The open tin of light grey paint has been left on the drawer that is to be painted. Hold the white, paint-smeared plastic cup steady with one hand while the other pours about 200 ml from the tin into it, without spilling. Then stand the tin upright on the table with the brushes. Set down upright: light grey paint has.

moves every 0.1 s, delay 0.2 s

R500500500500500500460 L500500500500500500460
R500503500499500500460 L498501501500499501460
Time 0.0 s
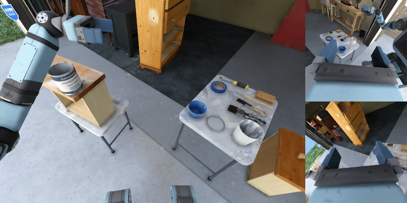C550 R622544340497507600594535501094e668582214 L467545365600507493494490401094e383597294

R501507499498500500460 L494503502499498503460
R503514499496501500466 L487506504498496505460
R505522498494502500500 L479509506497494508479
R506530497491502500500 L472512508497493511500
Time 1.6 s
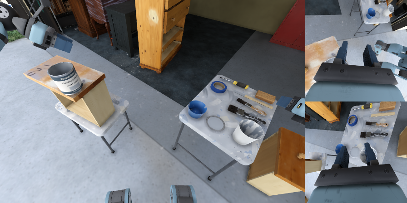C550 R633601334509558581592526471044e668578205 L421565378570566525547483413044e355577282

R508543495487503500500e505496512 L464515509496490515500
R508543494487503500500e506495512 L463514509495490514500
R508542495488503500500e506495515 L463515509495490514500
R507537496489503500500e505497515 L465514508496491514500
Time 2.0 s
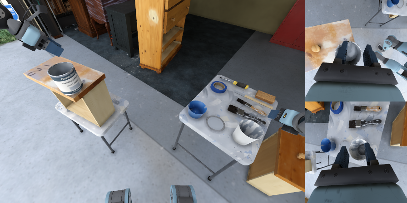C550 R637621332513573567590519461044e670576209 L404572382550582529563489423044e351571280

R506530496490502500500 L470512507497492512500
R505522496493501500500 L477508505497494509500
R503514498496501500500 L485506503498496506500
R501508499 L492503502499497504500
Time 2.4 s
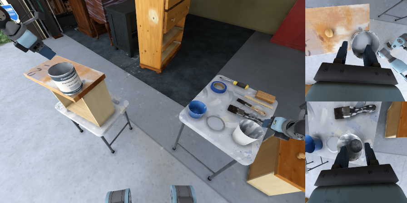C550 R640636330516583554589512456044e672575216 L389578385530591529574498432044e350567280

R500503500499500500500
L500500500500500500500
R500499500
hold
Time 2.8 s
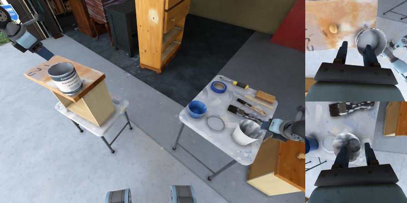C550 R640639330516584552588511455044e672575218 L386579386524593528576500435044e350566281

hold
R500506500 L502505499
R501513500 L504513499
R502523501 L506523499
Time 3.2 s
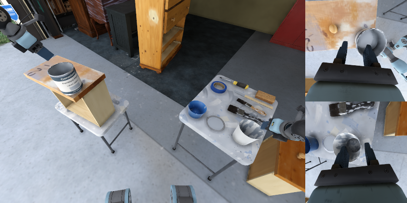C550 R640639330516584552589511455044e673574218 L387579386524593528576500435044e350566280

R502533503e492520502 L508533500
R503534505e490524503 L508536501
R502529506e491521504 L506533503
R501521505e493515504 L503524503
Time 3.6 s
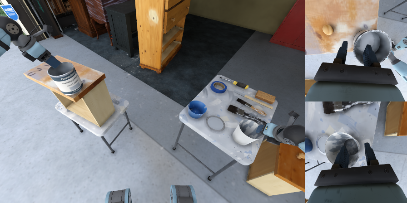C550 R641651331516584552588511455044e670580219 L389591386524593528576500435044e351570279

R501513503 L501514502
R501506501 L500506501
hold
hold
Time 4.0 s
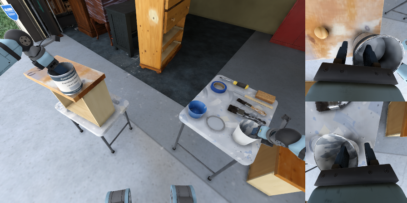C550 R642659333516584552588511455044e667587220 L391600387525593528576500435044e352574279

R500500500500500500460 L500500500500500500460
R500500500500500500460 L500500500500500500460
R500500500500500500460 L500500500500500500460
R500500500500500500479 L500500500500500500464
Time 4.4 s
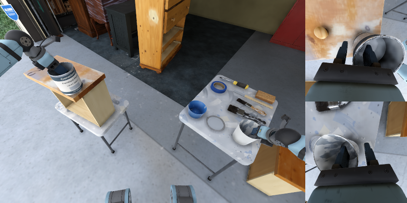C550 R642659333516584552588511455032e667587221 L391600387524593528576500435044e352574279

hold
hold
hold
R500498500 L500498499
R500494500 L500494499
